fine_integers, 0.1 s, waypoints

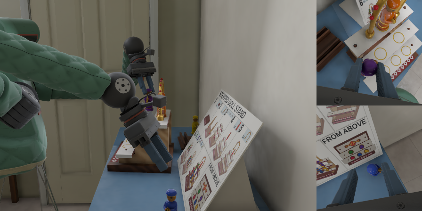R 411 -800 167, 44 -34 -83, -61 -80 0, 44. L 571 -288 248, 10 -55 -83, -99 -16 -1, 25. Camera 119 -1446 468, 38 90 -22, 92 -39 -1
41054,-80034,16680,26899,-9093,8207,4394,57054,-28792,24824,20443,-17513,6350,2496

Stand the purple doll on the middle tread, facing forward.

41055,-80048,16585,26907,-9087,8202,4394,49705,-41348,23788,17529,-19787,5416,1938
